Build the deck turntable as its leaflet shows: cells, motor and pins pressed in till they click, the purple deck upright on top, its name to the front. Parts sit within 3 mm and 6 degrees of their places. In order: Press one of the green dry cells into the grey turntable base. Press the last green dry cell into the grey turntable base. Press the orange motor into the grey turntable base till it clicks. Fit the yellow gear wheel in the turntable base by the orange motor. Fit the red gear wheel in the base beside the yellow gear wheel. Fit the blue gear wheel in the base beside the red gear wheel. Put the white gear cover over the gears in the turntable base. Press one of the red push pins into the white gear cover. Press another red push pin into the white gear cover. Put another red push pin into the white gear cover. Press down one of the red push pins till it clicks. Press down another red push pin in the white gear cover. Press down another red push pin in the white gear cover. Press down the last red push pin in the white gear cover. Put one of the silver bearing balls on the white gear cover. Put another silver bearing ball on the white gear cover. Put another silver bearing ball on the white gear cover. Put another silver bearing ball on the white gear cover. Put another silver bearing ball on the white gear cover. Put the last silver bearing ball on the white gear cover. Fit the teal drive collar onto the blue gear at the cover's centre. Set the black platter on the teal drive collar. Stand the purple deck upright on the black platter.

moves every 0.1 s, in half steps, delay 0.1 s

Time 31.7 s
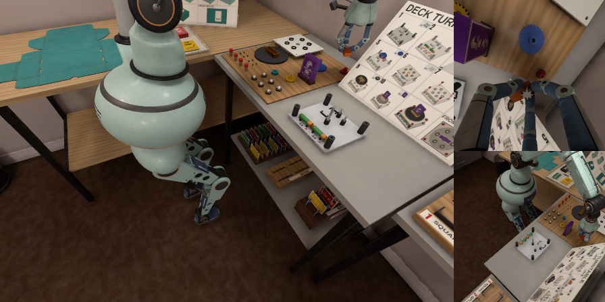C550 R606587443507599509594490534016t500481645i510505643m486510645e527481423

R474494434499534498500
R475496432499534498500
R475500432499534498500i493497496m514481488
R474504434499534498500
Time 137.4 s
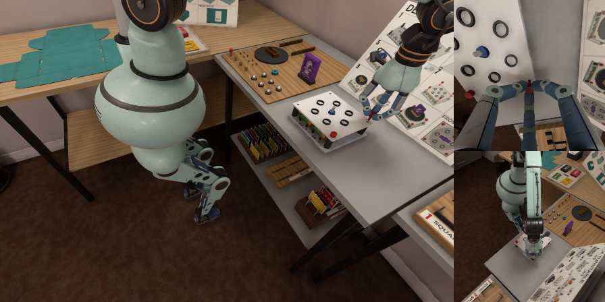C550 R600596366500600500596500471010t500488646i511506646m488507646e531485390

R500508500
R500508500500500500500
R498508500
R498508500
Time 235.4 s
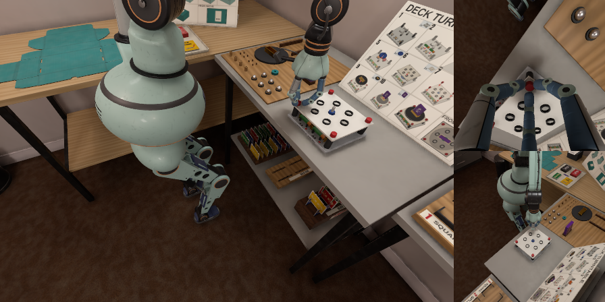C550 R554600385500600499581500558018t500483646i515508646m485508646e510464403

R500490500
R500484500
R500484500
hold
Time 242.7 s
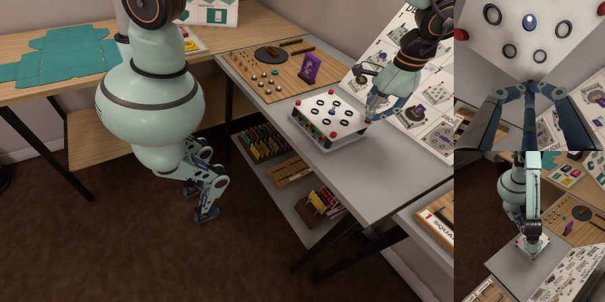C550 R599597365500600500582500558000t500493646i507505646m493505646e531487391

hold
R496486507
R491472521m505498498
R478472548
R467480572
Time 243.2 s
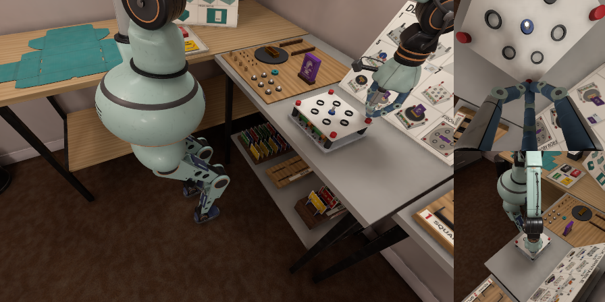C550 R599594367500600500581500558000t500493646i506505647m493505647e530485392

R462490584
R459498587
R460506585
R462510582
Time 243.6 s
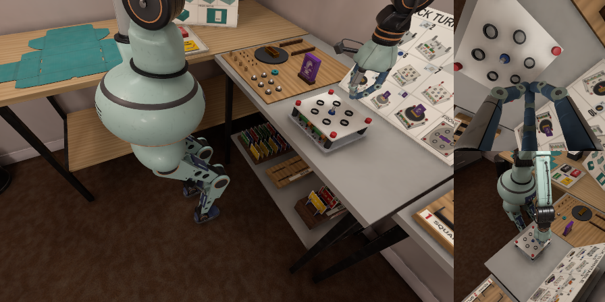C550 R591592384500600500581500558000t500493646i506505647m493505647e524476401

R471514561
R481516539
R492510519500500500500
Rt500504498
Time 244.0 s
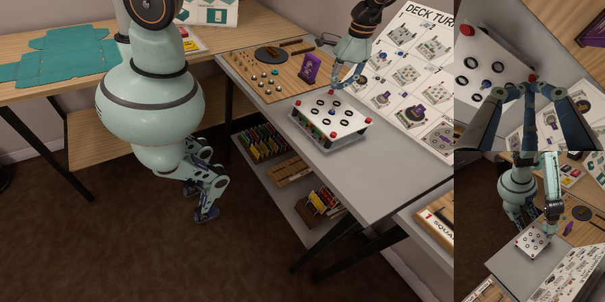C550 R584595398500600500582500558000t500493646i506505647m493505647e521473408

hold
hold
R500508500
R498514500501500502500
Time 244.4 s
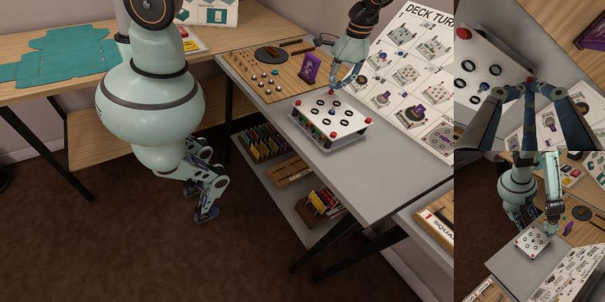C550 R584595399500600500581500558000t500493646i506505647m493505647e521473408

R498516500
R500516500
R500516502
R500516502
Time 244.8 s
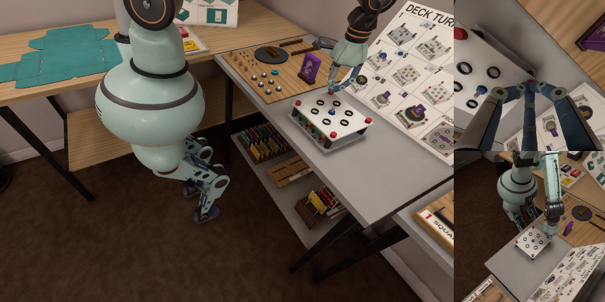C550 R584598399499600500581500558000t500493646i506504646m493505647e522475408

hold
R498514500t500504498
R498504500
R498496500
hold
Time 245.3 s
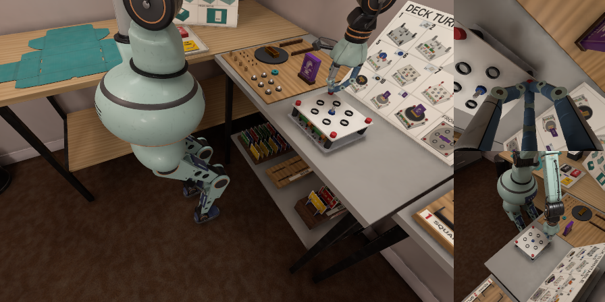C550 R584598399499600500581500558000t500493647i506504646m493504646e522475408

R500496500
R500498500
hold
R498498501500502500500t500503498
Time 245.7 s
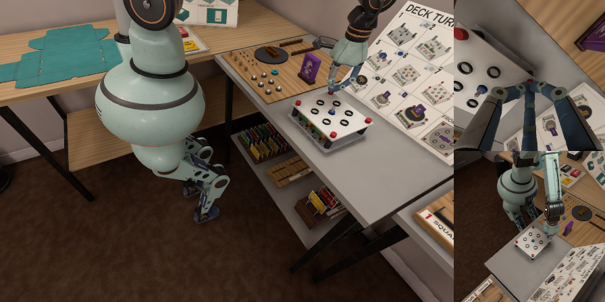C550 R584597399499600500581501558000t500493647i507505647m493505647e522474408

R490484506500506500500t500497499i501501499m499502499
R481472512500510500500t500485500i511506500m489507500
R459478525500520500500t500480500i517510500m483511500
R440492535500530500500t500482501i516509501
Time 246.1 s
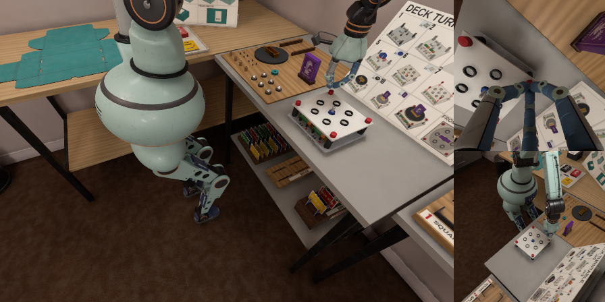C550 R582594400499600500584500555007t500488646i509506646m491507646e519472409

R433506540500536500500t500491500
R431518541500536500500i504502500m496502500
R430526543500536500500m498500500
R428530543500536500500t500501500
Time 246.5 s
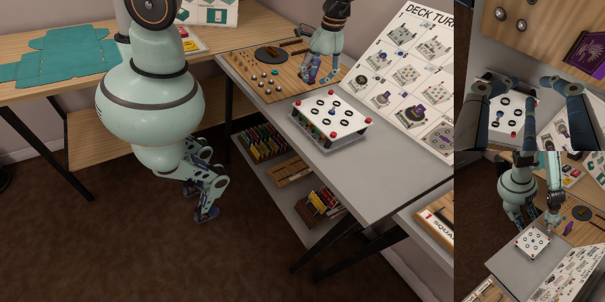C550 R568595409500600500595500532041t500471646i524515647m477516646e512466413

R431534541500536502500m500499500
R436538538500534502500
R450536529500526500500i500499500m501499500
R464530520500518500500
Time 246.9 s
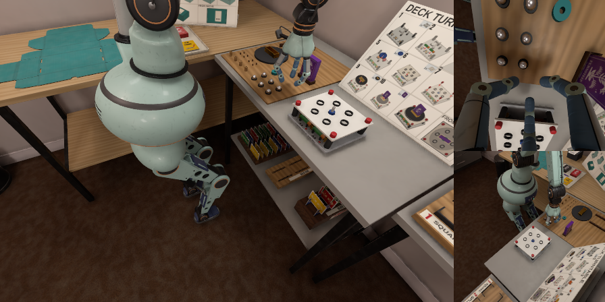C550 R552602418500600499600500505041t500472646i524515647m476515646e509464418

R481516512m500499500
R495506503502502500500
hold
R500500500
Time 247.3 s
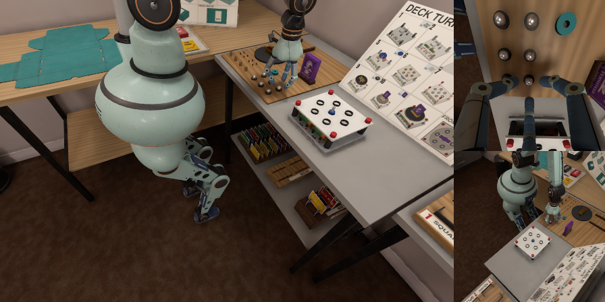C550 R548607421500600499600500497040t500472646i524514647m476514646e510465419

R500502502t500504500i496498500m504498500
R498512501
R498524500t500504500i496498500m504498500
R498524500t500504500i496498500m504498500
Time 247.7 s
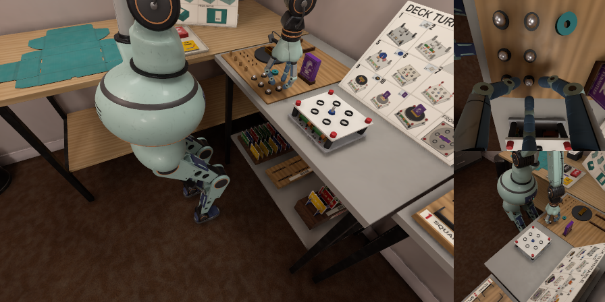C550 R547608421500600499600500497034t500475646i522512647m479512647e511466420

R500520500t500504500i496498500m504498500
R500512500t500504500i496498500m504498500
Rt500504500i496497500m504497500
Rt500504500i496497500m504497500
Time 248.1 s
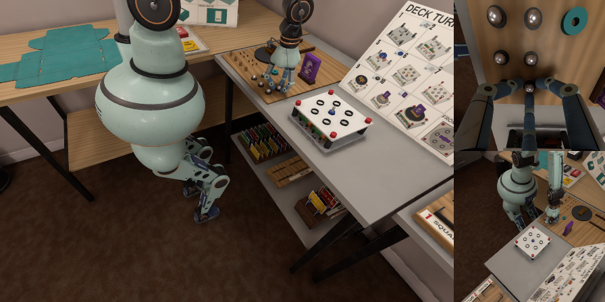C550 R547612421500600499600500497024t500480646i517510647m483510647e514469420

Rt500504500i496497500m504497500
Rt500504500i495498500m504498500
Rt500504500i499500500m505498500
Rt500501500i498499499m502499499
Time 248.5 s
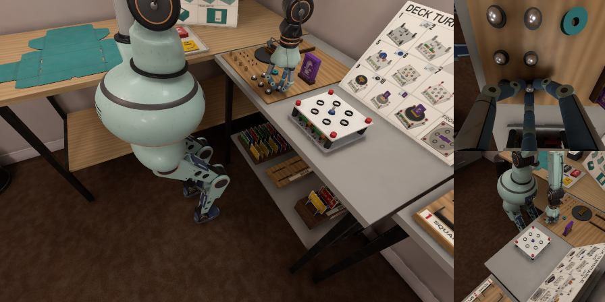C550 R547612421500600500600500497015t500485646i514507647m487507647e514469420

Rt500503498i493496496m506497496
Rt500504497i491495495m507496495
Rt500506498i491495496m508495496
R500498500t500506497i490495495m509495496
